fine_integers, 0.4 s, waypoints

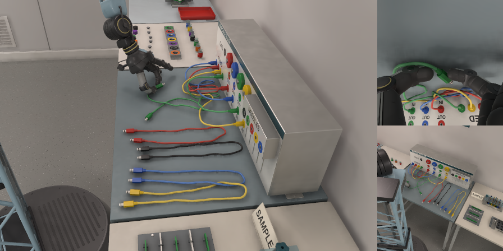R 568 -5 857, 37 -34 -87, 74 67 5, 23, tips 0 -23 158, 30 127 155, 0 23 160, -30 124 157. Camera 34 -1026 1566, 44 65 -62, 84 -55 3
56776,-544,85733,10856,24017,-2246,2296,0,-2334,15788,3034,12701,15480,0,2293,16003,-3034,12411,15711

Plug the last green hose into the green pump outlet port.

56896,-705,85625,9226,24638,-1895,2233,0,-2327,15756,3034,12383,15698,0,2256,16001,-3034,12426,15695
